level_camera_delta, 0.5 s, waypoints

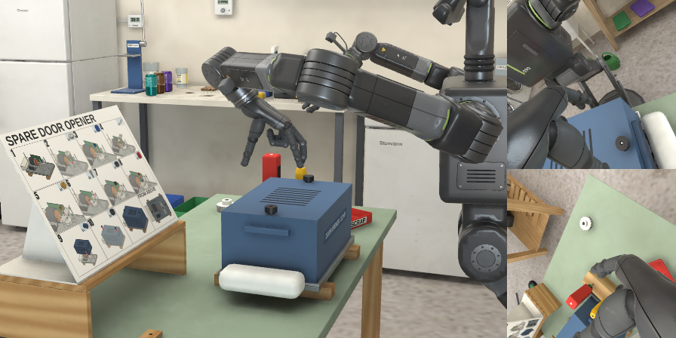R 173 257 2150, -60 21 -77, -26 86 44, 96, tips 15 -12 123, 23 106 124, 6 106 125, -10 40 66, -21 39 60. L 40 333 1548, 0 100 0, -100 0 10, 96, tips 15 12 123, 23 -106 124, 6 -106 125, -10 -40 66, -21 -39 60. Base. Camera 630, 0 22 98, 100 0 0

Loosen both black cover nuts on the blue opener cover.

R426533371421512444500t500500500i499500500m499500500r500500500l500500501 L499500500t500500500i499500500m500500500r500500500l500500501 B500500500
